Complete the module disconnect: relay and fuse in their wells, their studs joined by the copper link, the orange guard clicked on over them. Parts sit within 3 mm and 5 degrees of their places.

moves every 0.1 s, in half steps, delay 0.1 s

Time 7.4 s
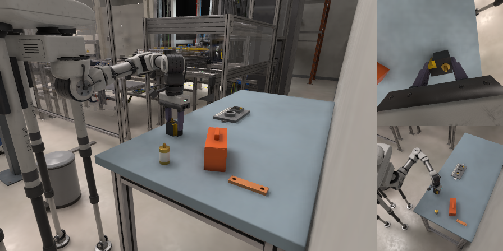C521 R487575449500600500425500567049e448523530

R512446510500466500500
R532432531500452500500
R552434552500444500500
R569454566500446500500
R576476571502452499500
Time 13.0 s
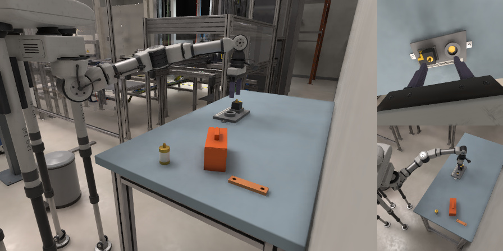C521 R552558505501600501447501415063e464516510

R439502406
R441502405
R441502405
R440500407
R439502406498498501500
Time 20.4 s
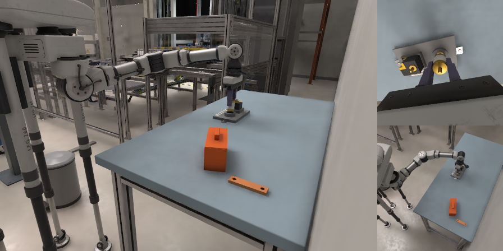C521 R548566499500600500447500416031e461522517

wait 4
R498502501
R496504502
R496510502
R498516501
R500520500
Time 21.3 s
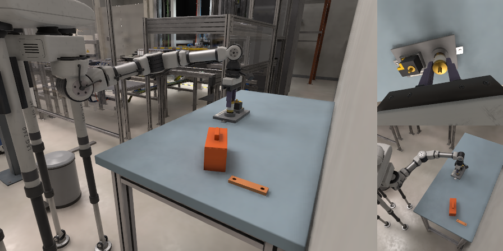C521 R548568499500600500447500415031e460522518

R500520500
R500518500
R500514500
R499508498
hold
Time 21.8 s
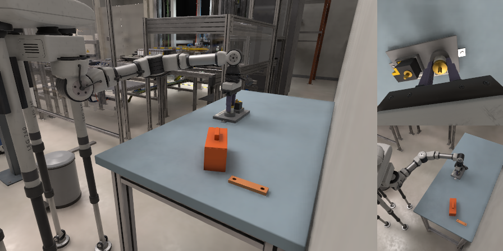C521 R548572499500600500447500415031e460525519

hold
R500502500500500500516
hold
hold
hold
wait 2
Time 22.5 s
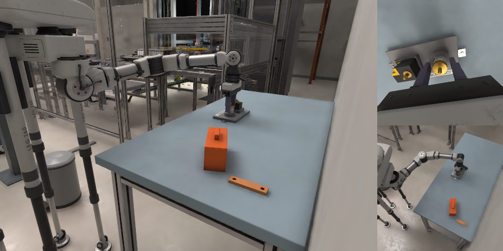C521 R548573499500600500447500415047e460525519

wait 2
R500472500
R498442496
R497422481
R497422461
R495450430
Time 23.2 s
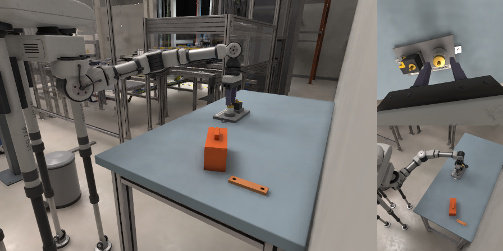C521 R547562497500600500447500415047e460520517

R492482404
R490498392500502500500
R489500390
R489502390
R489502390
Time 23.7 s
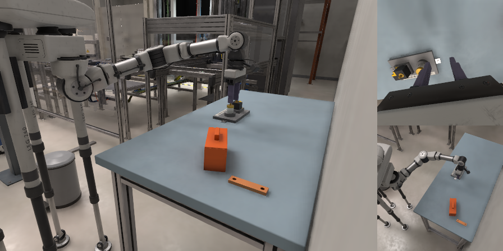C521 R545556473500600500446501416047e465515510

R489500390
R489500390e530506450
R491500389e529504444
R492500391
R490500392
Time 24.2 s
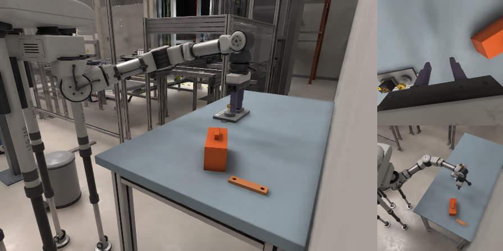C521 R542556443500600500446500416047e472515497

R489500390
R490500392
R490500392
R490500392
R491500389499502498500
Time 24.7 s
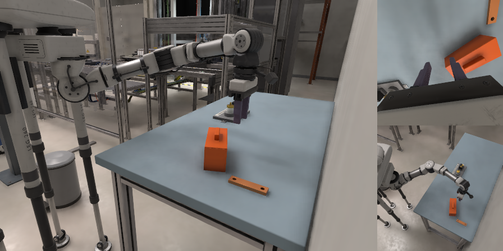C521 R540556413500600501446500416047e479514477

R491500389
R489500390
R490504392
R491512394
R492536404
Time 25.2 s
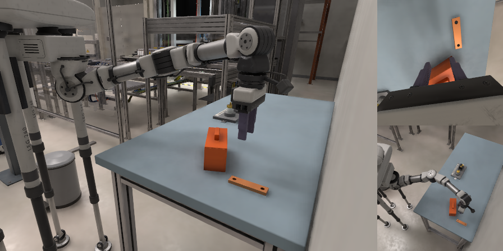C521 R537556384500600500445500416047e480515451

R493562422
R496576450
R499576476
R500558491
R499536498
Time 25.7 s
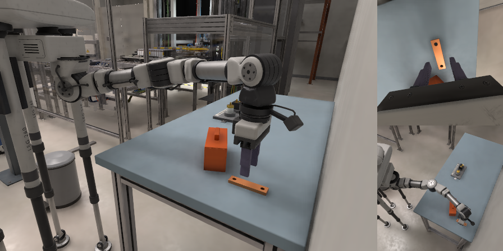C521 R536572366500600501445501416047e479523436

R500516500500502500500
hold
hold
hold
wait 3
R503512505498498501500
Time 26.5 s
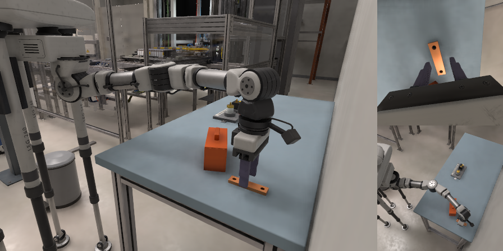C521 R536577366500600501445501417047e480526436

R507524510498496501500
R506526508
R501518502
hold
hold
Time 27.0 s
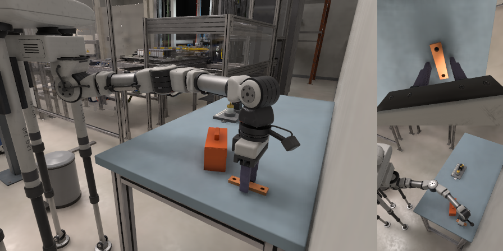C521 R537582367500600500446500416047e480528438

hold
R500500500500500500460
R500500500500500500460
R500500500500500500460
hold
R500500500500500500460
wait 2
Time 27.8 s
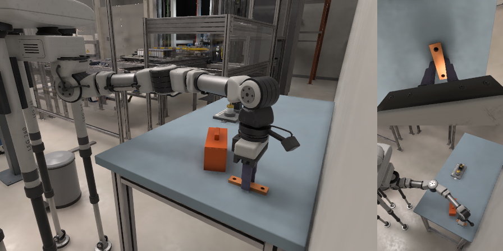C521 R537582367500600500446500416024e480528438

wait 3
R500472500500504500500
R501440502502508499500
R502412512501520497500
R502404530500532500500
R506414554501536502500
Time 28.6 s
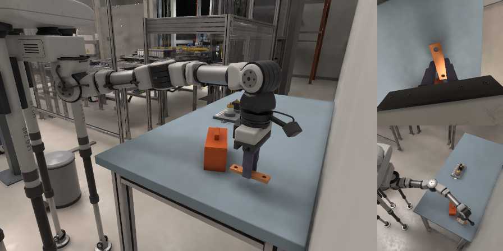C521 R537571368501600500440501420023e479523437

R510434574501536502500
R511458594500536500500
R510478605500534500500
R511492612501532502500
R513496611501530502500
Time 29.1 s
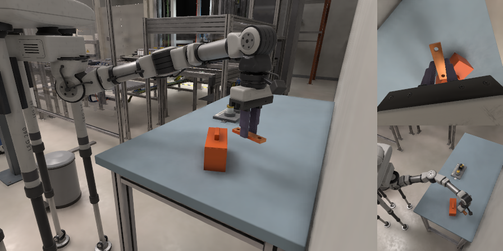C521 R539555389501600500417501445023e480515456

R513500611501530502500
R511500612501530502500
R511500612501530502500
R511498612500530500500
R513498611500530500500
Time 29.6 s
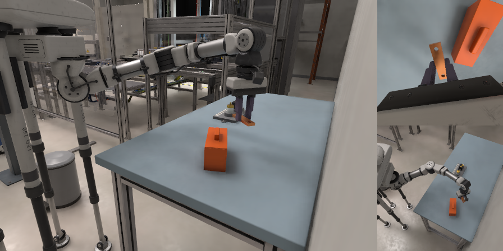C521 R543555419500600500404500471023e478515480

R514498612501530502500
R513500611501530502500
R511500612500530500500
R511500612502530499500
R514498612503530501500
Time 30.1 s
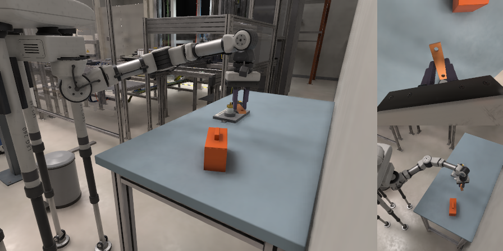C521 R546555450500600499400500499023e472516498

R513498611501530502500
R513498611500530500500
R511498612500530500500
R511498612500530500500
R513502611502528499500
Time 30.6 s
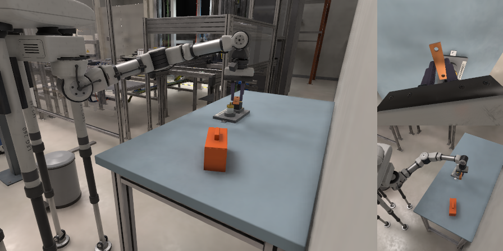C521 R549555480500600500404500527023e466517509

R514504608503526501500
R511512589501526502500
R507520564500526500500
R504524534502518499500
R501520511502508499500
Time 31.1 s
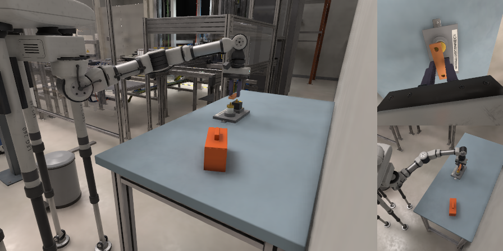C521 R552558505500600499414500550023e464519512

R501510497
R499502498
hold
hold
hold
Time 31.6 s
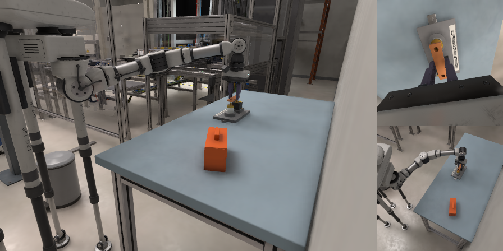C521 R552561507500600500415500553023e464521513

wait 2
R500500500
R502504499500502500500
R502512499
R500520500
R498520501
R500516500
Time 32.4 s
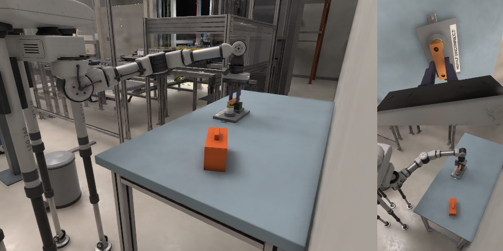C521 R553564507500600500416500554023e464522513

R500508500
hold
R500502500
hold
R500502500500500500516
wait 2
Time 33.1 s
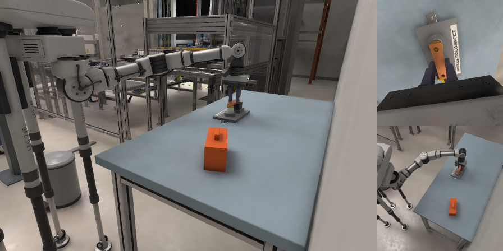C521 R553566507500600500416501554023e464523514

hold
hold
hold
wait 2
R500476496500496500500
R497450486500492500497
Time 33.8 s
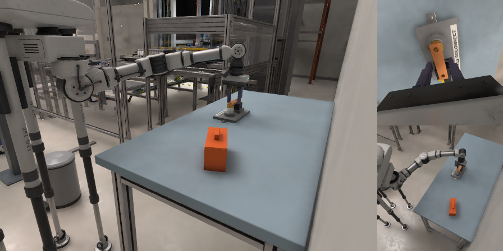C521 R553566507500600500416500554039e464523514

R488436461500490500500
R480442436500488500500
R473458415500488500500e497486499
R470478405500490500500
R471492402498490501500
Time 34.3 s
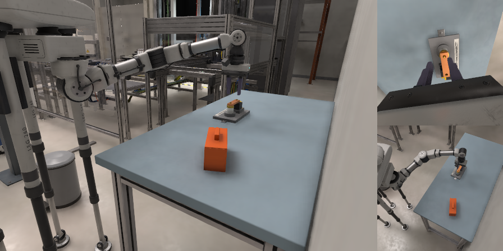C521 R549552494501600500411500546036e463517512

R470496400498490501500
R469500399498490501500
R469500399500490500500
R470500400500490500500
R470500400498490501500
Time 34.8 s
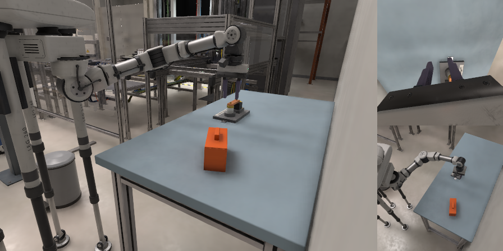C521 R541551467501600500407500537036e465516510

R470502400498490501500
R470502400498490501500
R469500399498490501500
R470500400500490500500
R470500400500492500500
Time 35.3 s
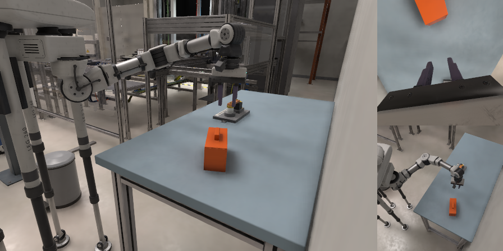C521 R532551440500600500404500528036e470514501

R470500400500492500500
R470502400500492500500
R471504402498492501500
R475512414497490499500
R480520432499490498500
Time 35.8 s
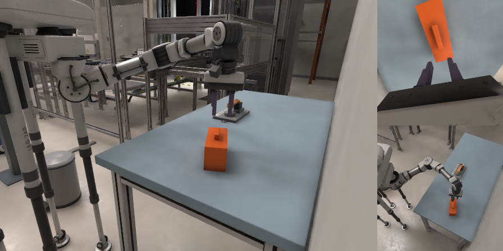C521 R524551413500600500402500520036e476512486

R487524462500494500500
R495524487
R500514500
R501504502
hold
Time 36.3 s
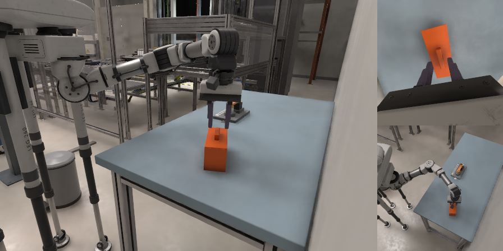C521 R521557403500600500401500515036e478514480

hold
R497516499500498500500
R495532496
R496534497
R497524499
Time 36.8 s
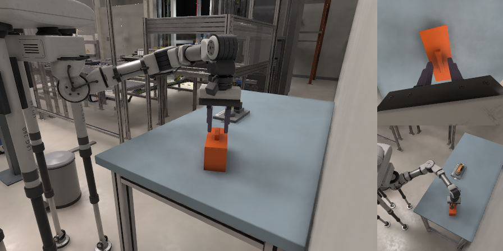C521 R521560403500600500401500514036e478516481

R500512500
R500504500
hold
hold
R500500500500500500464
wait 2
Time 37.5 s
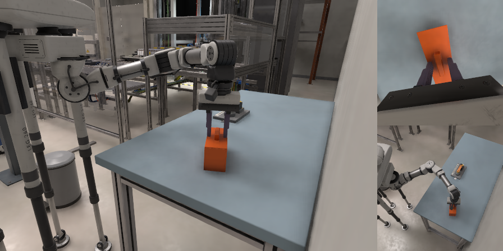C521 R521563403500600500401500514036e478517482

hold
hold
hold
hold
hold
R500472500
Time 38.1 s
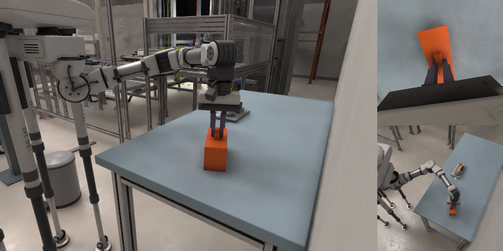C521 R521563403500600500401500514013e478517482

R501444502500502500500
R503418510500506500500
R508408523500510500500
R514412544500512500500
R520426564500512500500
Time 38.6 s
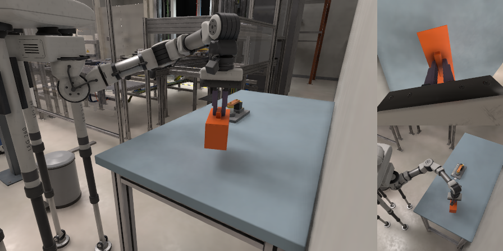C521 R522545406500600500402500520013e476510481

R526450584500512500500
R530472595500510500500
R533488600500510500500
R532498599500510500500
R533500600502510499500
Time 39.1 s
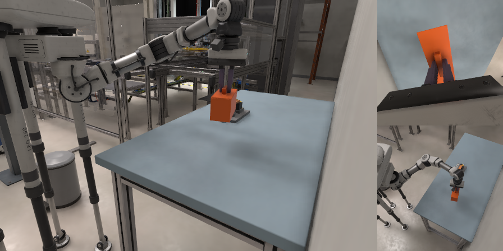C521 R529536430500600499405500530013e471506492

R531500601503508501500
R531500601501508502500
R533500600500510500500
R533500600502510499500
R531498601502508499500
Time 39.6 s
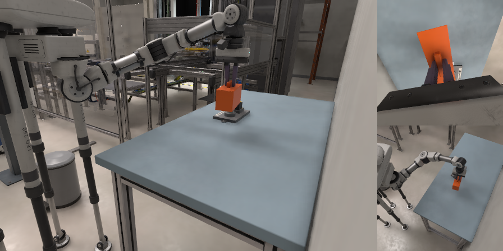C521 R538536458500600499408500539013e467508502

R531498601500508500500
R531500601500510500500
R532500599502510499500
R533500600502508499500
R531500601500508500500
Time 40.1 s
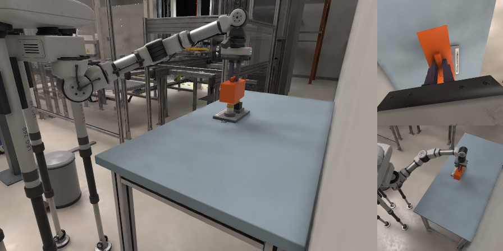C521 R547536485500600499412500547013e465509507

R532502599502508499500
R529510584502508499500
R522518567502508499500
R514524540502506499500
R506522515
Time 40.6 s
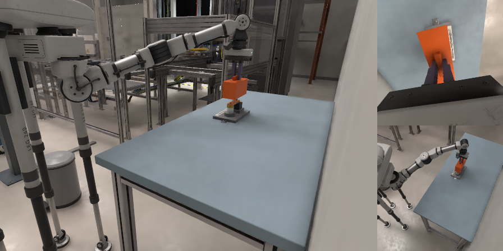C521 R553539508500600499415500553013e468510501

R502514499
R499504498500500500500
hold
R500498500
hold
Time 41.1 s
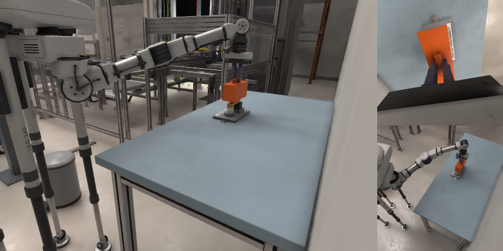C521 R554542508500600500416500554013e468512502

hold
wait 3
R500518500
R500538500500502500500
R500552500
R500552500
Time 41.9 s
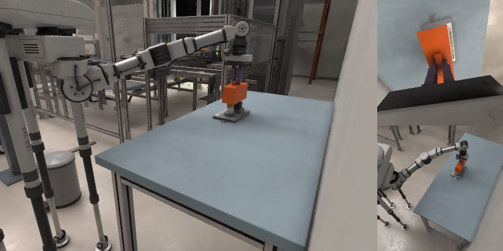C521 R554546508500600500416500554013e467514505

R498540501
R500528500
R500512500
hold
hold
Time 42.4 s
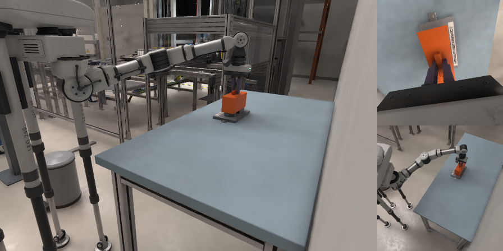C521 R554555508500600500416500554013e466519509

R499502498
R499508498
R500514500
R501514502
R500508500
hold
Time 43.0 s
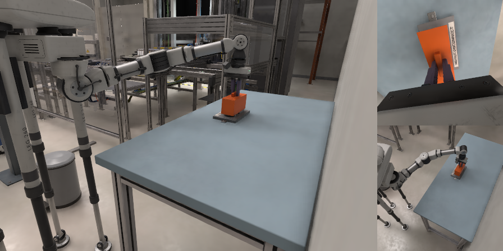C521 R554558508500600500416500554013e466520510

hold
hold
R500508500
R500516500
R501518502
R500516500
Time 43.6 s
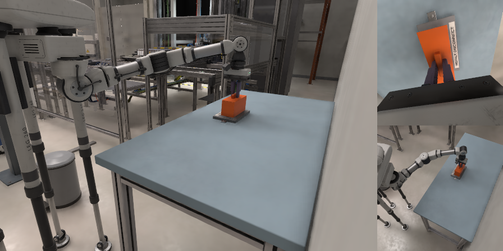C521 R554560508500600500416500554013e465521511

R500522500
R500528500
hold
hold
R500516500
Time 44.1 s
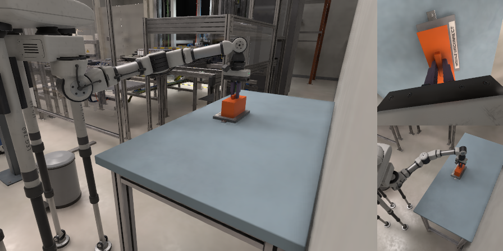C521 R554560508501600500416501554013e465521511

R500506500
R500500500
R500494500
R500492500
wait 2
R500494500501500502516
hold
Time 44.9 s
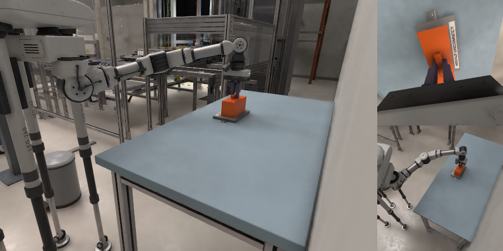C521 R554560508501600500416501554013e465521511

hold
hold
hold
hold
R500500500
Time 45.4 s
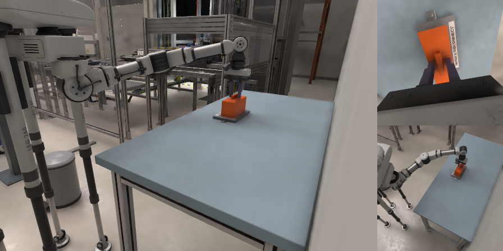C521 R554559508500600500416500554029e466521511

hold
hold
hold
R500472500
R500444500
R499426498
